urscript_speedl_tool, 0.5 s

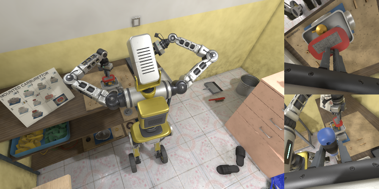R 30 654 920, -81 56 -18, -20 1 98, 32. L -296 839 920, 0 100 -1, -93 0 36, 10. Base. Camera 1057, -1 76 65, 100 1 0

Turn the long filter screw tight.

speedl(in_tool([0.000, 0.000, 0.000, 0.00, 0.00, 0.00]), a=5) # right
rq_move(203) # right
speedl(in_tool([0.002, -0.001, 0.000, -0.01, -0.01, -0.85]), a=5) # left
rq_move(198) # left
set_base([0.000, 0.000, 0.000])
